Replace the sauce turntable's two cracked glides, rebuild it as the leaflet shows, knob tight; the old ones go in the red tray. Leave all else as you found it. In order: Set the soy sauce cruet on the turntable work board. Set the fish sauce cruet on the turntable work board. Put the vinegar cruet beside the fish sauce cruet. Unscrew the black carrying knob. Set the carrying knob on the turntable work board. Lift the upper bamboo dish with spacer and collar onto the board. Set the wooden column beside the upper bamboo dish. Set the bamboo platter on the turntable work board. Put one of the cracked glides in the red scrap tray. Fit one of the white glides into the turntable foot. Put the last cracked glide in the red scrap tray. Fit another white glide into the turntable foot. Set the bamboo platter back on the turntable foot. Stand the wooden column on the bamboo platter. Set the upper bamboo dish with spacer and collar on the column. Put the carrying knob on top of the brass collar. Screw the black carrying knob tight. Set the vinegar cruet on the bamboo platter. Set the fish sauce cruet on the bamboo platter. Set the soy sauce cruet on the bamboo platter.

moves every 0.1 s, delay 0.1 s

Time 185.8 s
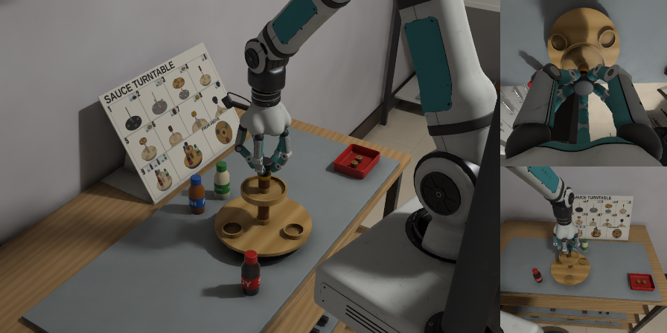C533 R509680528500600500598500483030t500477646i522493646m513519646r486518646l478492646e558550469

R502498500500546500500t500499500i501500500m501500500r500501500l499500500
R501498500500529500500i501500500m500501500
R501499500500506500500t500499499m500501499r499500499l500500499
R501500500500477500500i501500499r499500499l500500499
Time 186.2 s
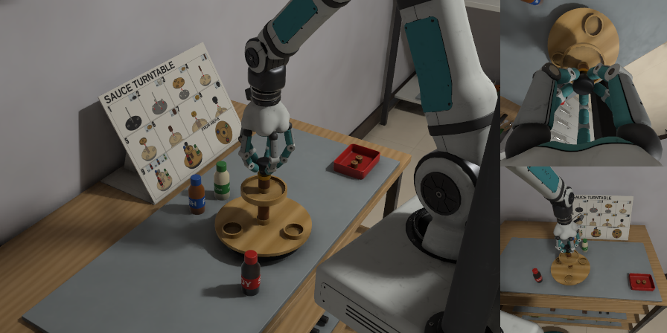C533 R509680528500600500582500443033t500475647i523492647m515520647r486521647l476492647e558550469

R501500500500457500500t500496499i504499499m502503499r497502499l497499499
R502499500500449500500t500497500i503499500m503503500
R502499499500448500500m502502500r498503500
R501499499500448500500i502500501l499500501
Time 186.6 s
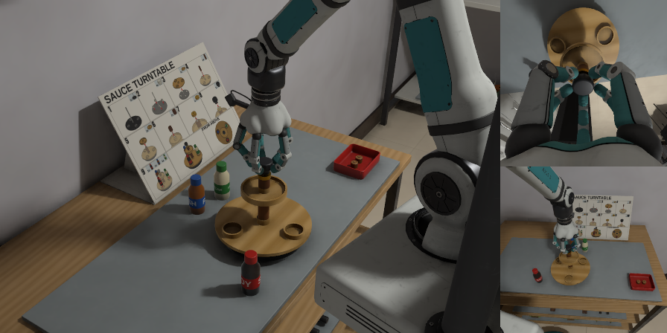C533 R509680528500600500599500510040t500472646i526491646m517523646r483522646l473491646e557550469

R501499500500448500500r500501501
R501499500500449501500t500499500i501500500
R502499500500449501500
R502499500500448500500m500501501
